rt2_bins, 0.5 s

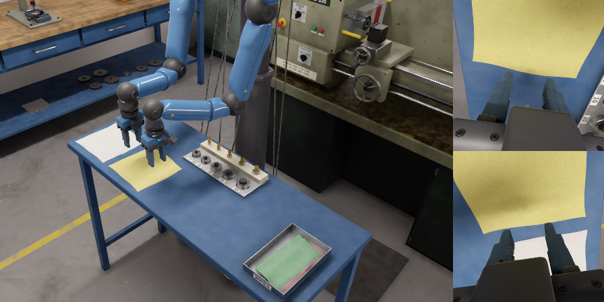R 509 -61 86, 0 -1 -100, 100 3 0, 44. L 506 104 88, 0 -1 -100, -100 -3 0, 44. Base. Camera 1227 1276 1141, -54 -59 -59, -75 66 3

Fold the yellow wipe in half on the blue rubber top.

0 128 128 128 128 128 128 136 128 128 128 128 128 128 136 128 127 128
